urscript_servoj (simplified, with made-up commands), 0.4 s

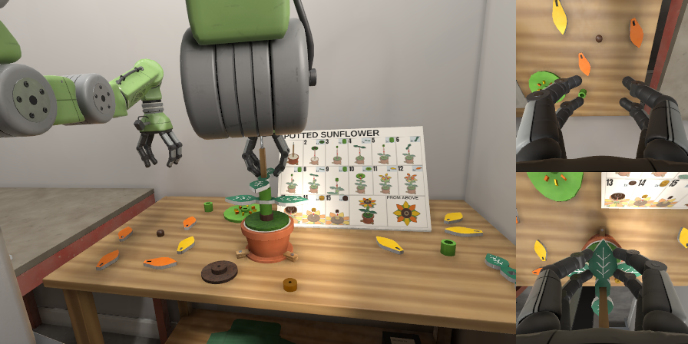R joints -21 13 64 30 129 135 -132, 559 -15 201, -1 -1 -100, 21 -98 1, 28, tips 18 -20 147, 18 24 146, -18 25 146, -18 -23 146. L joints 16 14 63 30 51 -136 -48, 577 342 209, 0 -1 -100, -13 99 -1, 58, tips 19 37 147, 18 -37 146, -18 -37 146, -18 37 146. Torso joints 727. Base. Camera -149 -307 402, 88 40 -26, 39 -92 -7
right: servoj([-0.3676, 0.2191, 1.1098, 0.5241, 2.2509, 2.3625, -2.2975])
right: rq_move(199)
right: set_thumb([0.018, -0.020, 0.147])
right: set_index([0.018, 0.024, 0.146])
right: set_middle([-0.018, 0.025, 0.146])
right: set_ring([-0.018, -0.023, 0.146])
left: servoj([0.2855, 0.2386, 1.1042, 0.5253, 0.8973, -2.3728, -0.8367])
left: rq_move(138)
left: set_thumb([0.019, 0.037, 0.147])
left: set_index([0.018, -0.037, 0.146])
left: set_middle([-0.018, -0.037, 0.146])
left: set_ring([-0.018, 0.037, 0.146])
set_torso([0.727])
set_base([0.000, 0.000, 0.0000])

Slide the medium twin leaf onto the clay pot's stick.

right: servoj([-0.3674, 0.2110, 1.0611, 0.5541, 2.2881, 2.3083, -2.2599])
right: rq_move(229)
right: set_thumb([0.018, -0.010, 0.144])
right: set_index([0.019, 0.011, 0.142])
right: set_middle([-0.017, 0.011, 0.142])
right: set_ring([-0.017, -0.010, 0.142])
left: rq_move(136)
left: set_index([0.018, -0.038, 0.146])
set_base([0.000, 0.000, 0.0002])
